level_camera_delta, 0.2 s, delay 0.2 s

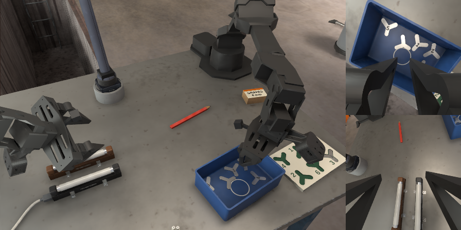R -175 430 394, 45 70 56, 53 29 -80, 66. L 169 502 379, -18 98 0, 54 10 83, 18. Camera 598, 0 69 73, 100 0 0

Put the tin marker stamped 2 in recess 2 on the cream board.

R500500500500500500500 L510503514499538493500
